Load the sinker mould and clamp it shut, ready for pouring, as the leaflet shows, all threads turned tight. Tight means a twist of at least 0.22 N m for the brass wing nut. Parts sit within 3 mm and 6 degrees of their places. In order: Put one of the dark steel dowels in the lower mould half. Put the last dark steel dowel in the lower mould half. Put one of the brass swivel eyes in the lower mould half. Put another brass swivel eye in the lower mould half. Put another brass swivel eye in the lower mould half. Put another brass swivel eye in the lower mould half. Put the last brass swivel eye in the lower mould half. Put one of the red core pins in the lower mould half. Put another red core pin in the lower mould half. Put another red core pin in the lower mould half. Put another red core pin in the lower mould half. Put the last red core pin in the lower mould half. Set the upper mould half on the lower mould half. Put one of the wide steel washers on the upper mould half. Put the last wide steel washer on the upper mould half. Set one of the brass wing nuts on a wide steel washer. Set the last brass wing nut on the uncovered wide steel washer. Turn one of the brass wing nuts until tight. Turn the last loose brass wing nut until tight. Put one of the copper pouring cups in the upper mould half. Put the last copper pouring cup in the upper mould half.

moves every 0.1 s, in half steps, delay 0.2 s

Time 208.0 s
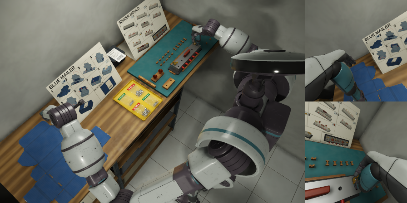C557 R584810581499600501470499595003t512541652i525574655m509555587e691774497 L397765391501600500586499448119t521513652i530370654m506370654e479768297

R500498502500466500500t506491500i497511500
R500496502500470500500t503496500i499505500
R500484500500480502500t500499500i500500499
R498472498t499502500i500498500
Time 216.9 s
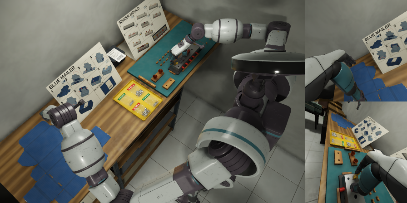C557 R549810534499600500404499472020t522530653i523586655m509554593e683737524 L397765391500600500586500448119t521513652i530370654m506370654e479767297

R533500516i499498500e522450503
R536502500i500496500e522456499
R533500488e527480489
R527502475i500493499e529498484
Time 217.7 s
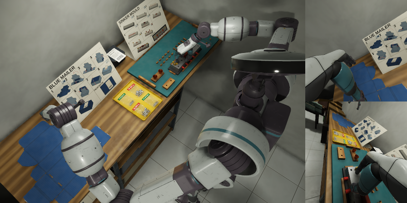C557 R559810535499600500404499473020t522530653i522586655m509554593e690729522 L397765392501600500586499448119t521513652i530370654m506370654e479768297

R469502484i499502500
R464502500i499503500
R465502512i499504500
R473500523i498506501
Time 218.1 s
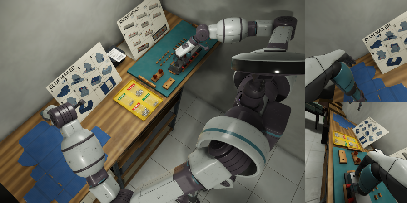C557 R555810530499600500404499473018t522530653i523581654m509554593e687728524 L397765391501600500586500448119t521513652i530370654m506370654e479768297

R481500527i498507501
R481502513
R482502497i499503500
R488500493i499501500
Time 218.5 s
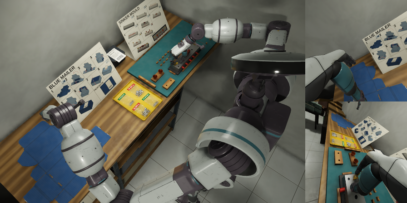C557 R549810533499600500404499472020t522530653i522586655m509554593e683736525 L397765391500600500586500448119t521513652i530370654m506370654e479768297

Ri500499500
Ri500498500
hold
hold
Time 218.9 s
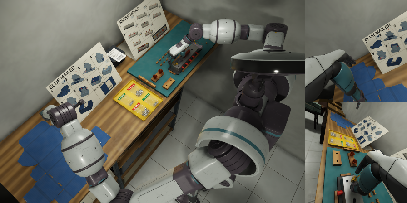C557 R546810532499600500404500473021t522530653i522588655m509554593e681740525 L397765392501600500586499448119t521513652i530370654m506370654e479768297

R500502500500494500500i500499500
R500504500500490500500t500504500i501496500
R498502500500492500500t500507500i501492500
R498500500500498500500t499510500i501490500
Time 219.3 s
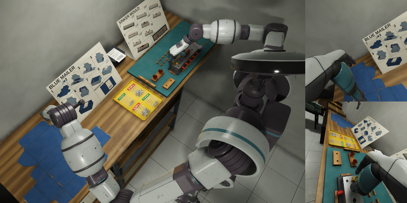C557 R547810532499600500404499471020t522530653i522587655m509554593e681740525 L397765391501600500586500448119t521513652i530370654m506370654e479768297

R500502500500512500500t500503499i500496499
R502502500500524500500t501514496i502486496m500500497
R502500500500536500500t503525491i504476491m500499496
R502500502500544502500t504532488i506470487m500500496
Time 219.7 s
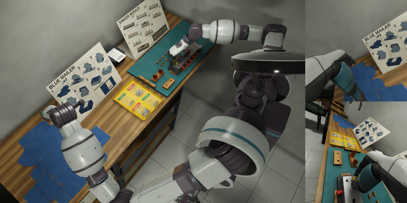C557 R546810532499600500404500471008t521538653i523577655m509554593e681740524 L397765391501600500586500448119t521513652i530370654m506370654e479768297

R500498500502546502500t504529489m500500496
R500500500502546500500m500500496
R500500500500548500500i505472488m500500496
R500500500500548500500t505526490i505474490m500500496
